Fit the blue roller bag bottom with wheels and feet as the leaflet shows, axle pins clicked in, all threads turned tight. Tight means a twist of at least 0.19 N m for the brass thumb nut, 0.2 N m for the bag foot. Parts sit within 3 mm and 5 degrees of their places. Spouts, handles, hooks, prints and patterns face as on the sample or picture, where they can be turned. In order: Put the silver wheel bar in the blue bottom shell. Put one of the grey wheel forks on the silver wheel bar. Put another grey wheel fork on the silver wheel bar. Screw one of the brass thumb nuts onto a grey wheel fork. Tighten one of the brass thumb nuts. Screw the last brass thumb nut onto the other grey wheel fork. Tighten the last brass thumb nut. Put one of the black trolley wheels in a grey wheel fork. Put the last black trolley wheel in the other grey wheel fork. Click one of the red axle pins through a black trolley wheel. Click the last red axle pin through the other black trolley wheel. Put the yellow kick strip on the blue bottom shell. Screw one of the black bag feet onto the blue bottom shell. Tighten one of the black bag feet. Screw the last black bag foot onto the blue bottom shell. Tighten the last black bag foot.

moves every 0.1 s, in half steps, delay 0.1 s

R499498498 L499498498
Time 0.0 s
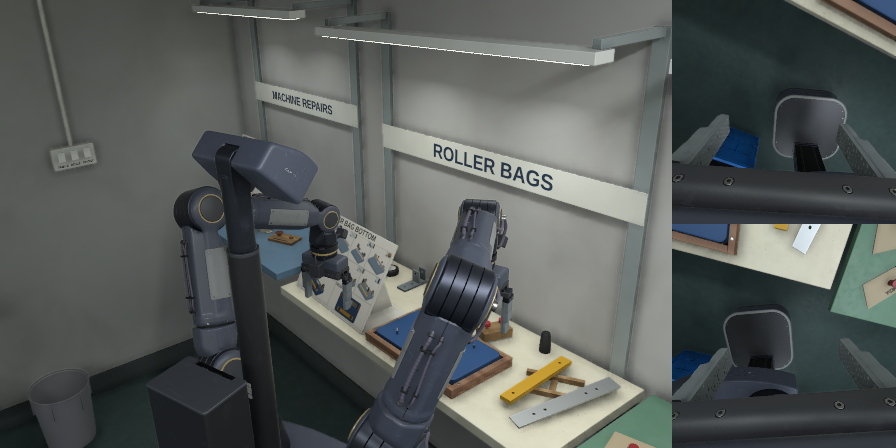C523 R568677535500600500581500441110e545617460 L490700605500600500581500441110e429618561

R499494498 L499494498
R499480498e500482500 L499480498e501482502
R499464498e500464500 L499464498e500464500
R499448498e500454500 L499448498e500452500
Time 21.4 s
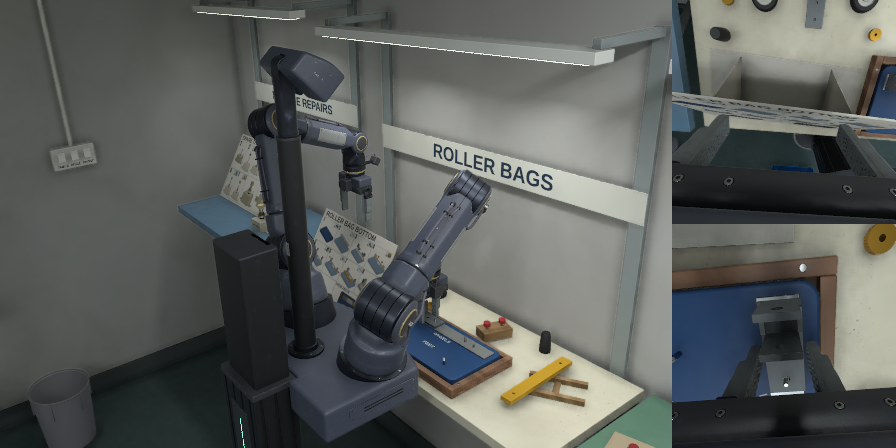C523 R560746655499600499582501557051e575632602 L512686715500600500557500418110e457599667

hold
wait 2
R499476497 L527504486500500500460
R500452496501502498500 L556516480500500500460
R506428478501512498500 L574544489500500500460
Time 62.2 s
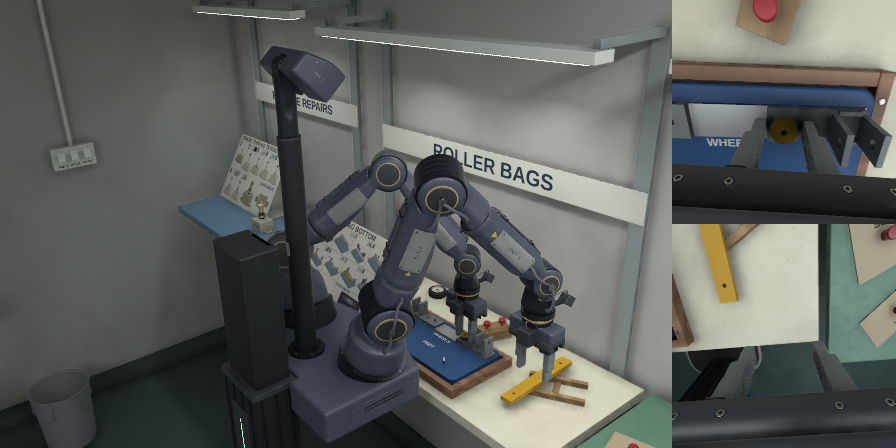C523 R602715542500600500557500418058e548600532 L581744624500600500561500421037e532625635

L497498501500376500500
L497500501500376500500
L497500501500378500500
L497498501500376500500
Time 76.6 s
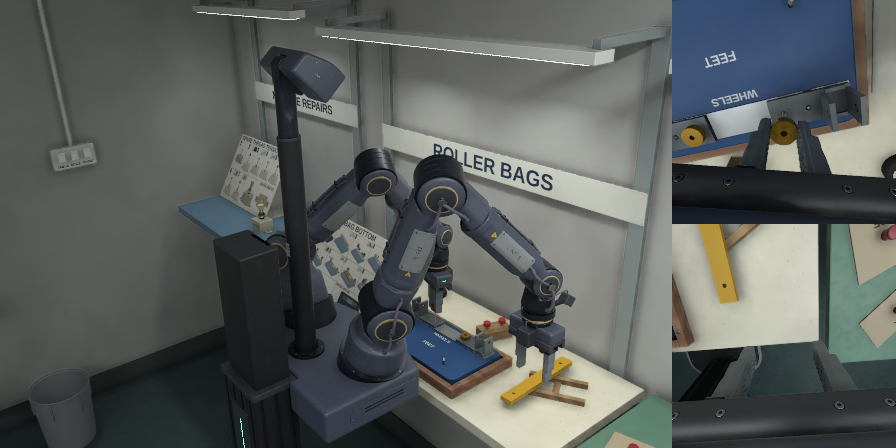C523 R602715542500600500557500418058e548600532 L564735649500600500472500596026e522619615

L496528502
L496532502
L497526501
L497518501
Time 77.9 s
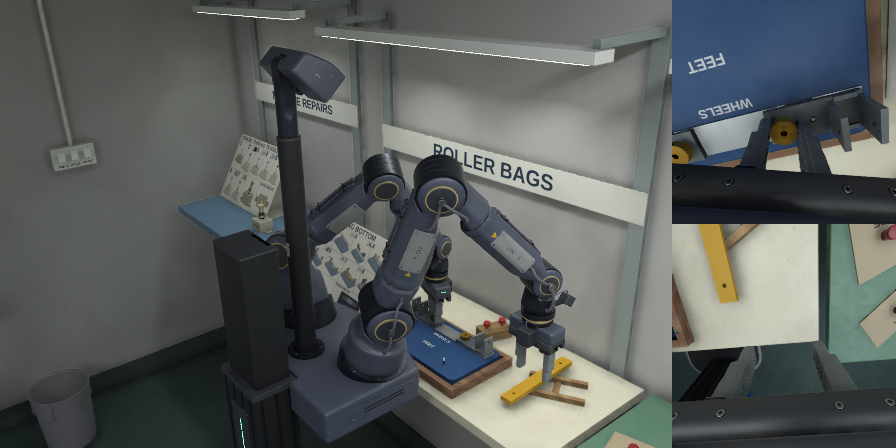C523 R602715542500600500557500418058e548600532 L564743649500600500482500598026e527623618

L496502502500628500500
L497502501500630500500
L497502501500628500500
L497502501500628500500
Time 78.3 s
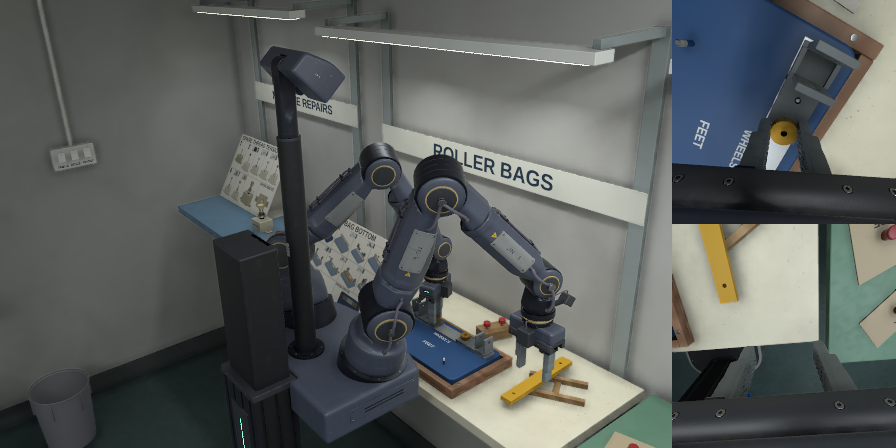C523 R602715542500600500557500418058e548600532 L564744649500600500565500576026e526619629

L497502501500628500500
L497502501500630500500
L497502501500630500500
L497502501500630500500
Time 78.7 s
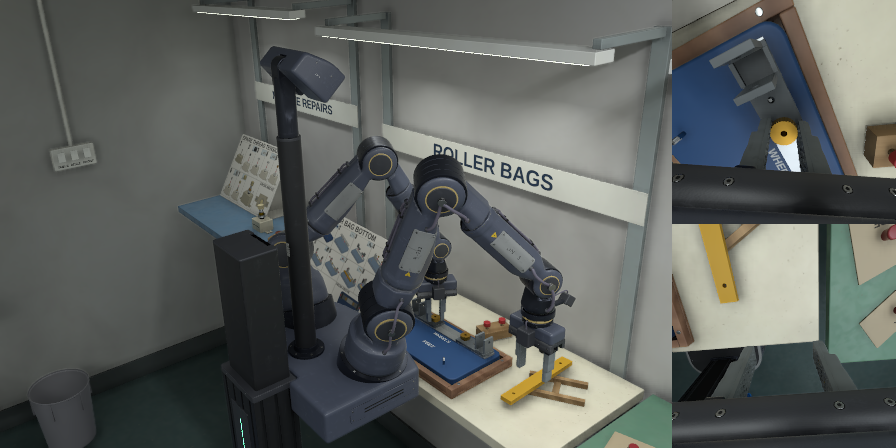C523 R602715542500600500557500418058e548600532 L564744649500600501600500498026e525618640

L497502501500630500500
L496502500498628499500
L496502500498630499500
L496502500500630500500
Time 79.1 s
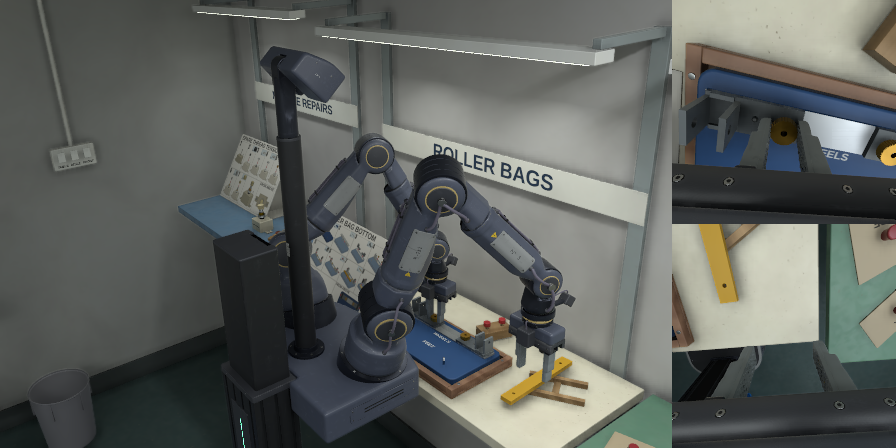C523 R602715542500600500557500418058e548600532 L564744649500600501569500427026e524618650

L496502500500630500500
L496502500499628502500
L495502501499628502500
L495500501500628500500
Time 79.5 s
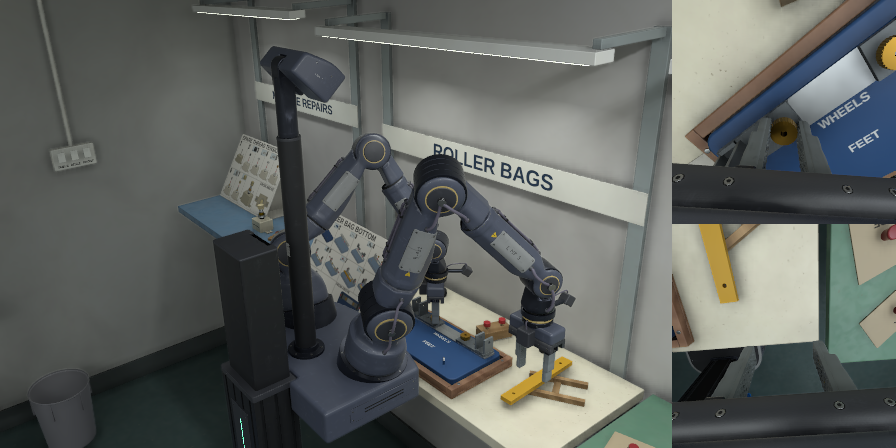C523 R602715542500600500557500418058e548600532 L564744649500600500475500403026e522620661

L495500501500630500500
L495500501499628502500
L496500502499630502500
L496500502500630500500
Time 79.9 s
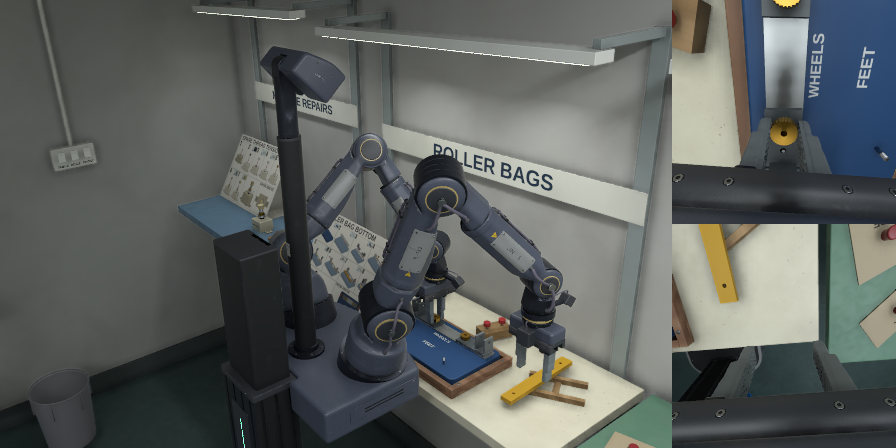C523 R602715542500600500557500418058e548600532 L564744649500600500409500459026e520624671

L496500502500630500500
L496500502500626500500
L496500502500626500500
L496500502500628500500
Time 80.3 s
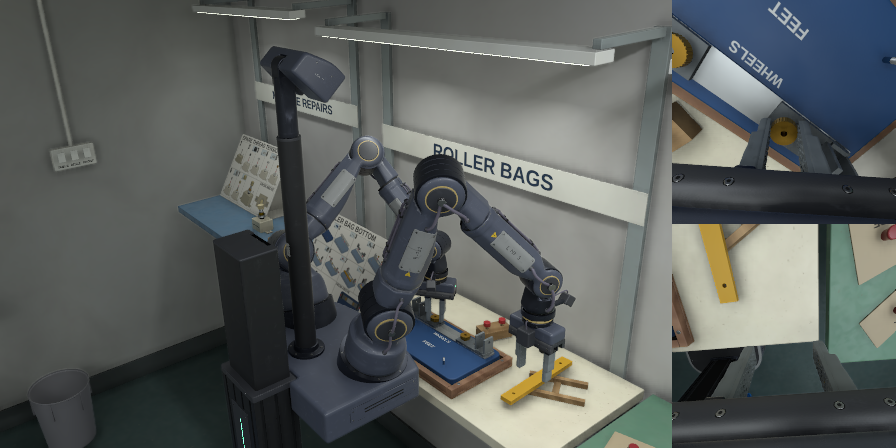C523 R602715542500600500557500418058e548600532 L564744649500600500411500546026e519629680

L496500502500620500511
L496500502500578500500
L497500501500532500500
hold
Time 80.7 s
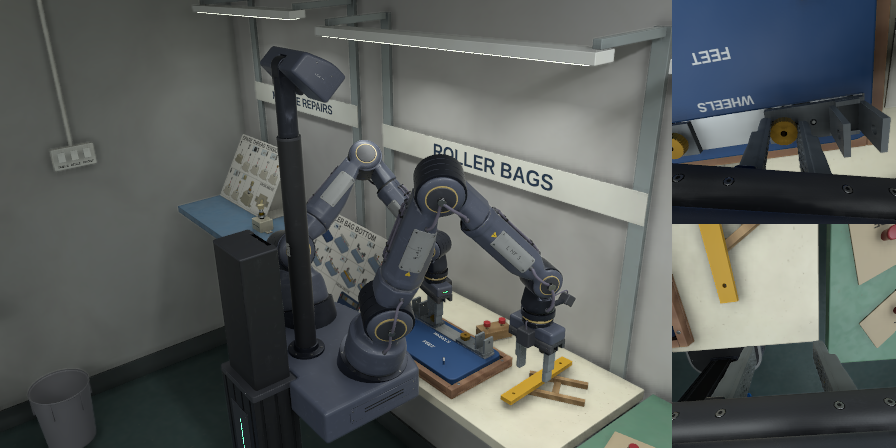C523 R602715542500600500557500418058e548600532 L564744649500600500468500595026e518634686

L498498499500492500500
L497498501500450500500
L499496502501404498500
L500496500501378498500
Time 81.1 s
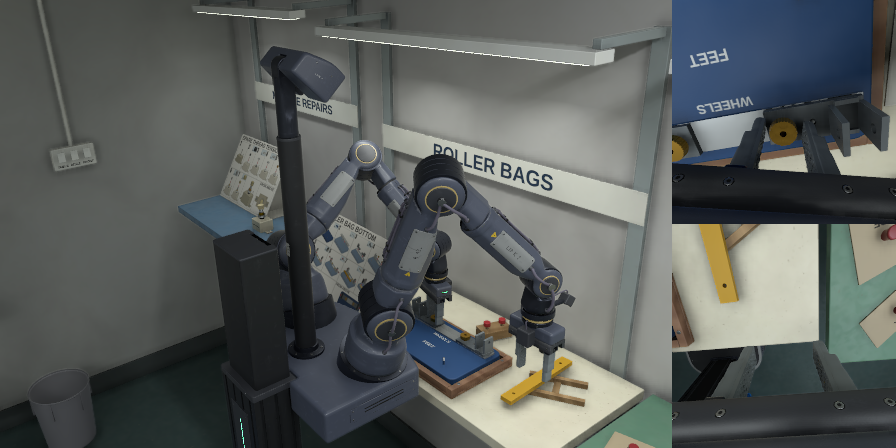C523 R602715543500600500557500418058e548600532 L564744649500600500460500591037e518633685

L498498499500372500500e507476469
L497498501500372500500
L497498501500372500500
L498498499500372500500
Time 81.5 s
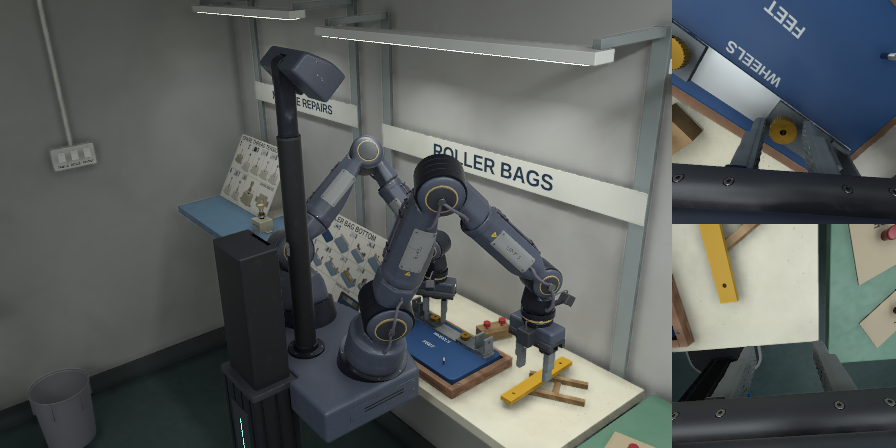C523 R602715543500600500557500418058e548600532 L564744649500600500404500528037e519628679

L497500498500374500500
L497498501502370501500
L497498501502374501500
L499498502500372500500
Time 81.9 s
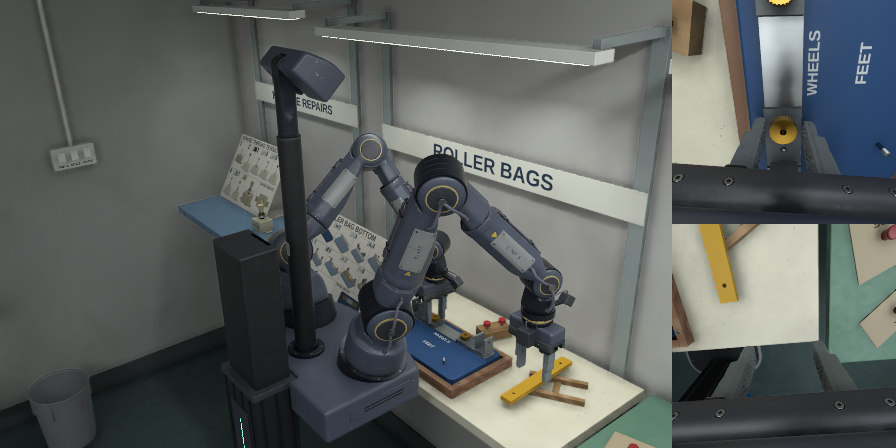C523 R602715542500600500557500418058e548600532 L564744649500600500418500443037e521623670

L497500501500374500500
L497500501500374500500
L498498499500376500500
L497498501500376500500
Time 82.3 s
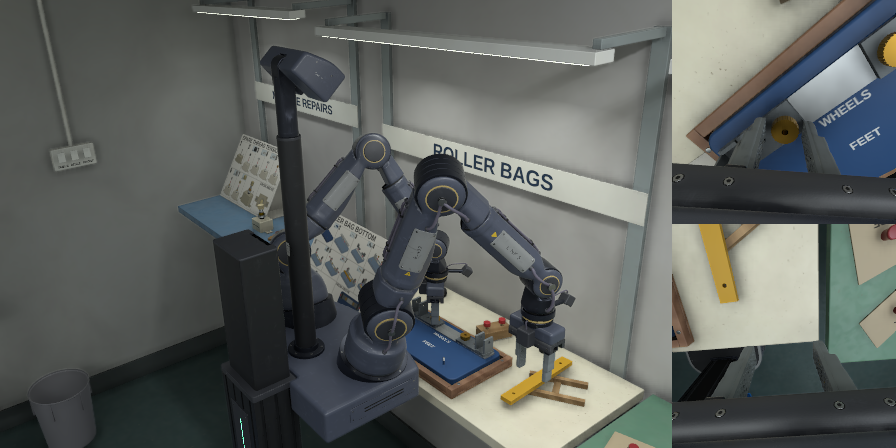C523 R602715542500600500557500418058e548600532 L564744649499600500495500400037e522620660

L497498501500374500500
L496500500500372500500
L498500499500374500500
L497500501502374501500
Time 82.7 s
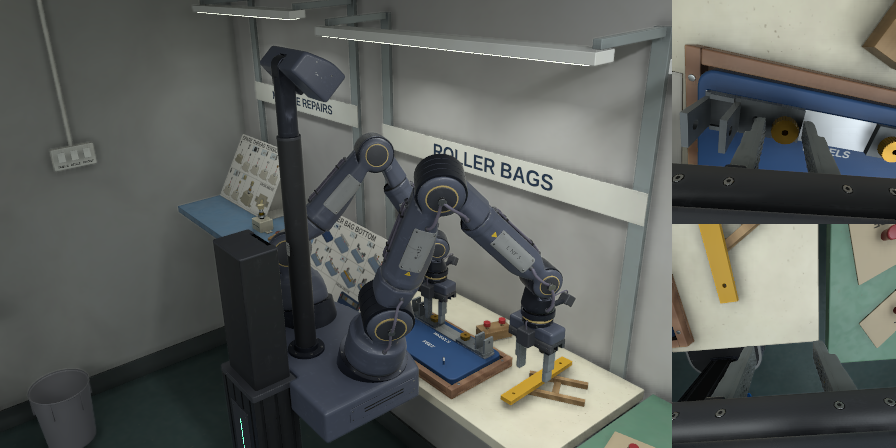C523 R602715542500600500557500418058e548600532 L564743649500600499575500433037e524618650

L497498501502374501500
L497498501500376500500
L497500501501374498500
L497500501501374498500
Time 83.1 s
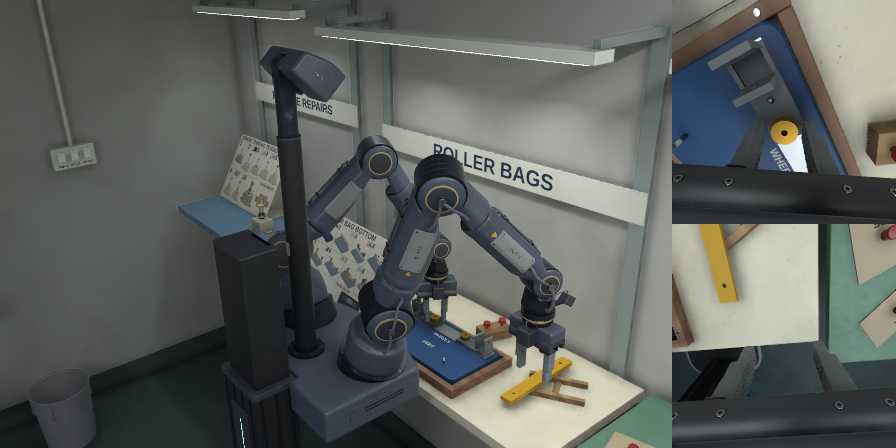C523 R602715542500600500557500418058e548600532 L564743649499600500600501506037e525618639

L498498499500372500500
L498498499500374500500e505512452
L497500501500372500500
L497500501500372500500
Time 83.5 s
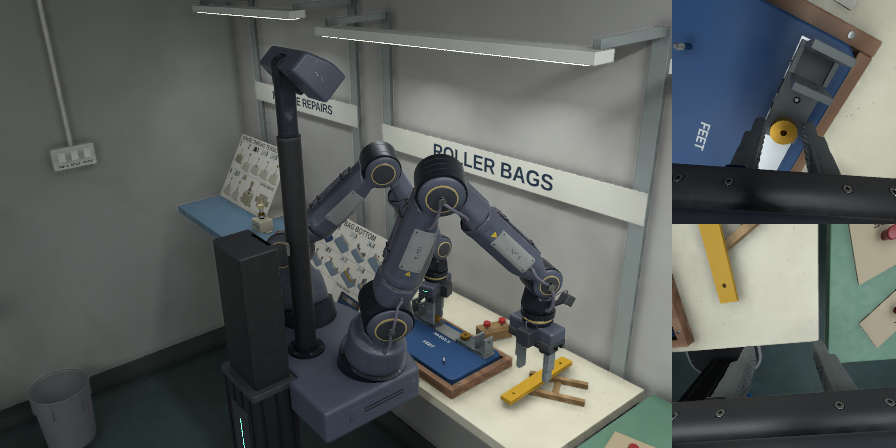C523 R602715542500600500557500418058e548600532 L564743649500600500549500587037e526620628

L497498501500382500479
L498498499500424500500
hold
L497500501500496500500
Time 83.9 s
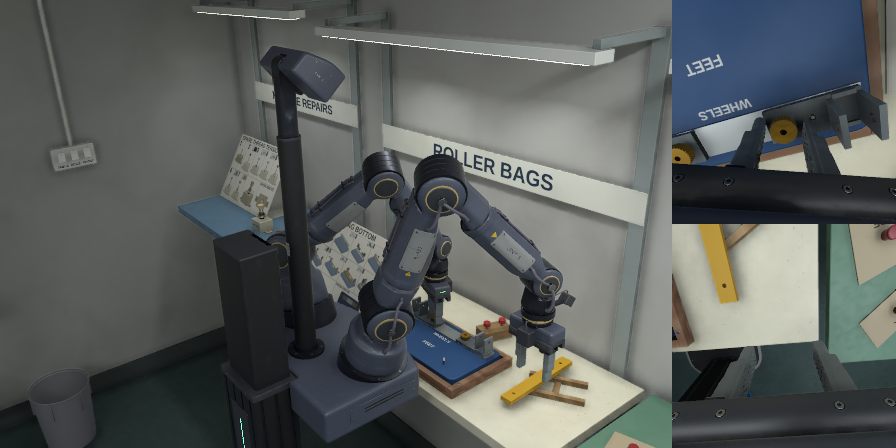C523 R602715542500600500557500418058e548600532 L564743649500600500474500597037e527623618

hold
hold
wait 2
L497500501500550500500
L497500501500600500500
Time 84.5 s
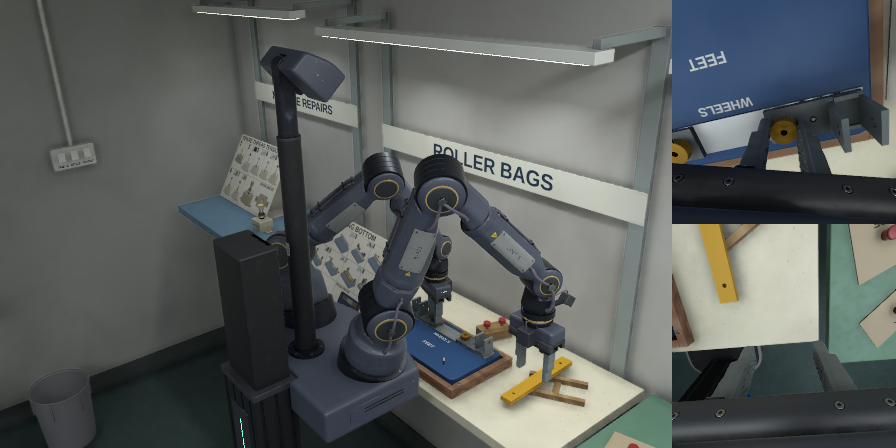C523 R602715542500600500557500418058e548600532 L564743649500600500474500597026e527623618

L497500501500624500500
L497500501500624500500
L497500501500628500500
L497500501498628499500
